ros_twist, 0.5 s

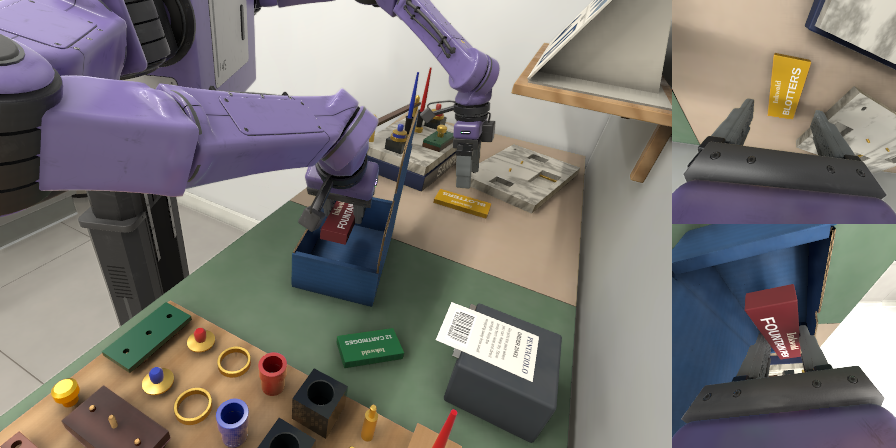R 352 -166 109, 8 52 -85, -98 18 2, 41. L 610 82 79, 19 -8 -98, 38 92 0, 81. Base. Camera 354 -730 466, -2 82 -57, 99 8 8

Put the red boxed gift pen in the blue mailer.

right_twist: {linear: {x: 0.000, y: 0.003, z: -0.001}, angular: {x: 0.00, y: 0.00, z: -0.01}}
right_gripper: {position: 0.039}
left_twist: {linear: {x: 0.000, y: 0.000, z: 0.000}, angular: {x: 0.00, y: 0.00, z: 0.00}}
left_gripper: {position: 0.081}
cmd_vel: {linear: {x: 0.000, y: 0.000}, angular: {z: 0.000}}
